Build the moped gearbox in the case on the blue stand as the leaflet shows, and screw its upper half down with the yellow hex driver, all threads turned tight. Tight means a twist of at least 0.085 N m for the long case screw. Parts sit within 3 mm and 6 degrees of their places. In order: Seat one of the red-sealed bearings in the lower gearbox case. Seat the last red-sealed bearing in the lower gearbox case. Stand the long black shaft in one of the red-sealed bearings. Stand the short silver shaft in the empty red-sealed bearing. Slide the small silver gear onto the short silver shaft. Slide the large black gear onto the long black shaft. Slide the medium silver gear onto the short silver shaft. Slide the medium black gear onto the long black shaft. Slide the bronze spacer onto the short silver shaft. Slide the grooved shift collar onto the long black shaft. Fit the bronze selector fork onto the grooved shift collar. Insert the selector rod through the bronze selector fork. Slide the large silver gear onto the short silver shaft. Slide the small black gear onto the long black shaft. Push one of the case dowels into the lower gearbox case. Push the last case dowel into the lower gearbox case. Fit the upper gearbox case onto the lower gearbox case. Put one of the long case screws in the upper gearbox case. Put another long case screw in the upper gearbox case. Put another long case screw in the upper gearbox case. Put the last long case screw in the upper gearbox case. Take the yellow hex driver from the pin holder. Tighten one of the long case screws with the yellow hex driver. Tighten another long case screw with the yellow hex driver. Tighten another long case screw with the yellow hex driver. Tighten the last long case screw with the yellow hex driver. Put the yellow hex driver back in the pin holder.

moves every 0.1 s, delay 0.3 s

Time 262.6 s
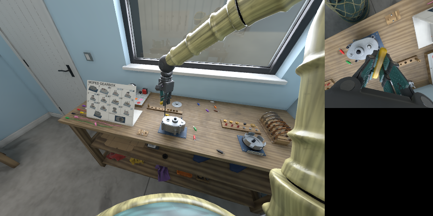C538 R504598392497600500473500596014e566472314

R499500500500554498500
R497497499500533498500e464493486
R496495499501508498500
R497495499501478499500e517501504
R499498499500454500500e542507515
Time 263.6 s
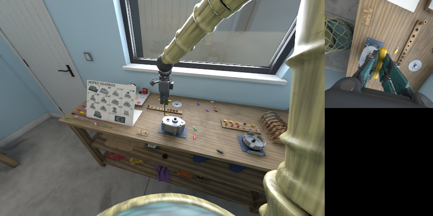C538 R502597391500600501491499600014e560470311

R501500501500443500500e541525520
R500500500500444500500
R499500500500444500500e533527518
R499500500500443500500
R500501500500443500500e527527516
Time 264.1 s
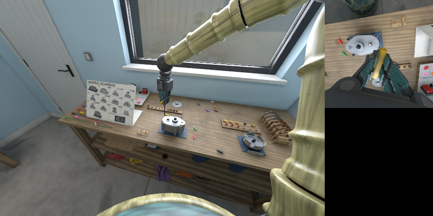C538 R503597392499600501408499539014e583482321

R500501499500443500500e526527516
R500500499500444499500e523527515
R500500500501444499500
R500500500501445500500e517524511
R500500500500446500500
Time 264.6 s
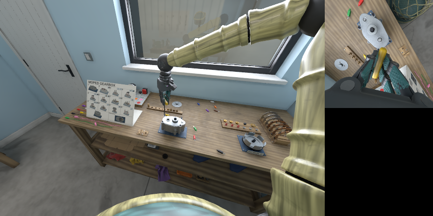C538 R503597391499600500422500437014e597496330

R500500500500446500500e514523511
R500500500500446500500
R500500500500446500500e511522509
R499500500500447500500
R499500499501448500500e508520508
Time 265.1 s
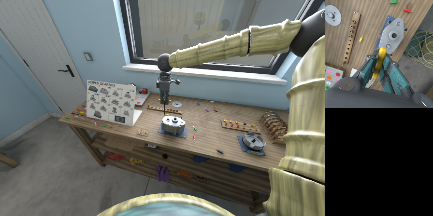C538 R503597392499600501504501400014e606509335

R500500499501448499500
R500500500500448499500e507518507
R500500500500454500500
R500502500500468500500
R501502500500483500500
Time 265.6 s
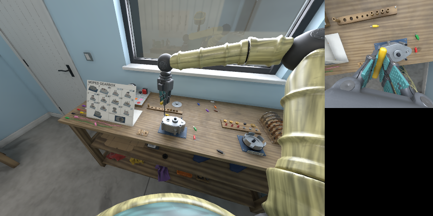C538 R503597392499600500591501458014e610519340

R500503499500494500500
R499504500
R499503500500500500500
hold
hold
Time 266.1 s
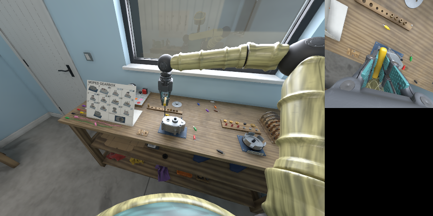C538 R503598392499600500599501488014e611522341

R500501500500522500500e500498499
R501501500500545500500
R501501500500553500500e495483493
R500501500500553500500
R500501500500553500500e492483494
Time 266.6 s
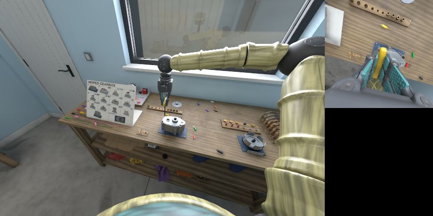C538 R504598392499600500585501448014e610520340

R500501500500553500500
R500501500500552500500e490481492
R499501500500553500500
R499501500500553499500e487479492
R499501500500554499500
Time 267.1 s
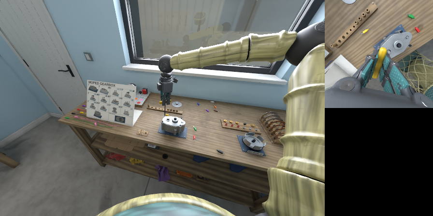C538 R504598392498600500513501401014e607510336

R500501501500555500500e484477490
R500501501500556500500
R500501500500555500500e480475488
R500501500500556499500e478475487
R500501500500558499500e474473486
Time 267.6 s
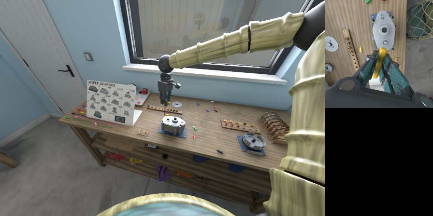C538 R504598392498600500421499438014e598498331

R500501501500558499500e471472485
R500501501500558499500e467472484
R500501500500558499500e464472482
R500501500501557498500e461473481
R500501500500558498500
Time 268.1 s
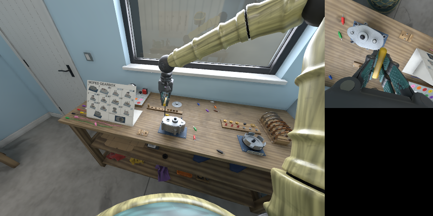C538 R504598392498600500414498551014e585484323

R500501501500558498500e454476480
R500501500500559498500
R500501500500558498500e449480479
R500501500500558498500
R499500500500553498500e448487481
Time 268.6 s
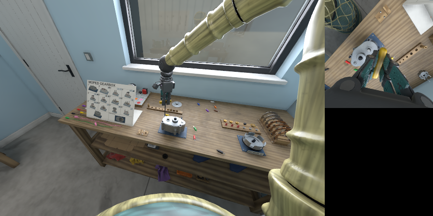C538 R504598392497600500495500600014e564471313

R497497499500533498500
R496494499501508498500
R497494499501478499500e517502504
R499498498500454500500e541509515
R501501500499444500500
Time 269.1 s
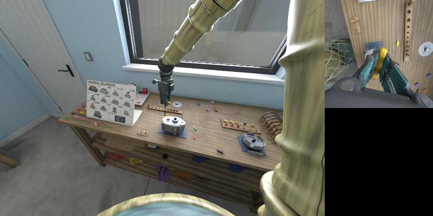C538 R503597392500600501562499578014e545466305

R500501501500443500500e548517521
R498500499500443500500
R499499499500444500500e543521520
R500500500500443500500
R501501500500444500500e538525519
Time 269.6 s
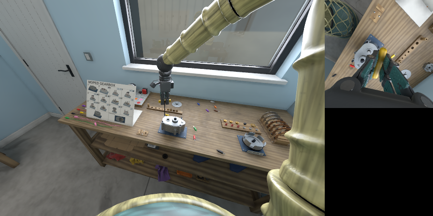C538 R502597391500600501459499591014e568473315

R500500500500444500500
R500499500500443500500e532527518
R500500500500443499500e529528517
R500501500500443499500
R500500500500443500500e523527514
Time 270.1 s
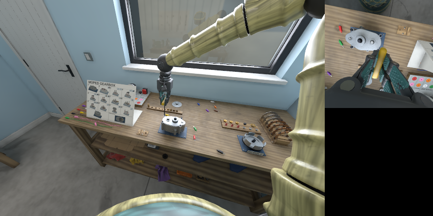C538 R503597392499600501400499507014e588486324

R500499500500444500500
R500500499500445500500e519525513
R499501499500445500500
R500501500500445500500e515524511
R500500500500445500500
